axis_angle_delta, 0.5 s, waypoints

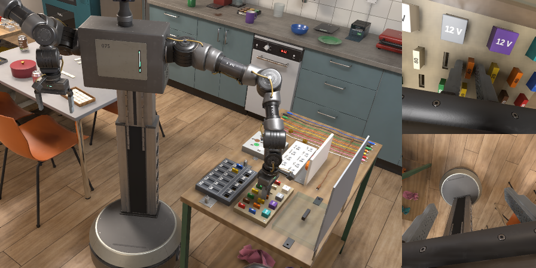R 378 -199 355, 0 0 -100, 0 -100 0, 110. L 367 657 15, 0 0 -100, 86 -50 0, 22. Base. Camera 1693 430 1169, -83 -4 -55, -9 99 6

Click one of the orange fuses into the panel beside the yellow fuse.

right position: 0.0 0.0 0.0
left position: 0.1 0.0 0.0; rotation: 0.20 -0.64 -0.75 0.1; gripper: 0.0
base: 0.0 0.0 0.0
